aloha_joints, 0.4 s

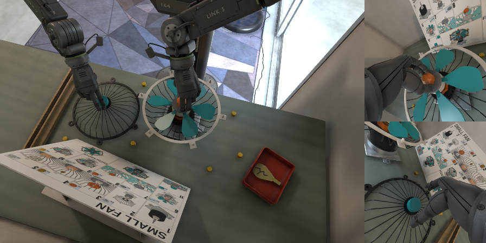R joints 112 64 -122 122 74 -41 30, 480 -193 101, 0 0 -100, 81 58 0, 81, tips 13 -11 103, 20 88 105, 6 90 105, -8 34 55, -18 33 50. L joints 133 18 -128 121 84 -73 127, 463 82 160, -1 -1 -100, -85 -52 1, 27, tips 13 -20 105, 20 -60 105, 5 -60 106, -8 -33 55, -18 -32 49. Torso joints 646. Base. Camera 793 144 732, -42 -7 -90, -25 97 4
[2.314, 0.311, -2.232, 2.109, 1.470, -1.268, 2.221, 0.33, 0.013, -0.020, 0.105, 0.020, -0.060, 0.105, 0.005, -0.060, 0.106, -0.008, -0.033, 0.055, -0.018, -0.032, 0.049, 1.962, 1.113, -2.125, 2.134, 1.290, -0.718, 0.521, 1.00, 0.013, -0.011, 0.103, 0.020, 0.088, 0.105, 0.006, 0.090, 0.105, -0.008, 0.034, 0.055, -0.018, 0.033, 0.050, 0.646, 0.000, 0.000, 0.000]

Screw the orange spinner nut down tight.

[2.381, 0.360, -2.302, 2.184, 1.354, -1.098, 2.064, 0.11, 0.014, -0.035, 0.100, 0.019, -0.052, 0.104, 0.005, -0.052, 0.103, -0.008, -0.033, 0.053, -0.018, -0.033, 0.048, 1.962, 1.111, -2.124, 2.134, 1.290, -0.719, 0.524, 1.00, 0.013, -0.010, 0.103, 0.020, 0.089, 0.104, 0.006, 0.090, 0.105, -0.008, 0.034, 0.055, -0.018, 0.033, 0.050, 0.645, 0.000, 0.000, 0.000]
